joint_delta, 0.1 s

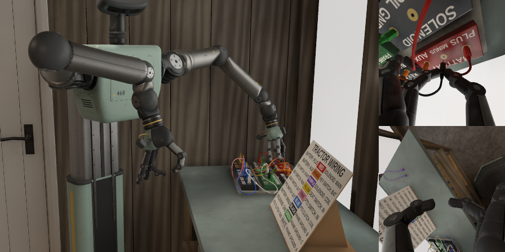R joints 106 40 -107 135 -72 -17 -14, 457 -130 235, 36 10 -93, -89 -28 -37, 22, tips 0 -21 129, 23 100 131, 0 19 131, -23 101 131. L joints 28 103 -80 78 -16 25 3, 318 760 92, 38 -1 -93, -13 99 -6, 4, tips 0 13 144, 23 -78 145, 0 -9 146, -23 -79 145. Torso joints 857. Base. Camera 1290 -961 606, -66 73 -19, 74 68 1

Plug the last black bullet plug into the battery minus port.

R500500500500500500500501t500500500i500503497m500500500r500502498 L499495495498507495503496t500474485i500500500m500537474r500500500 B500500500
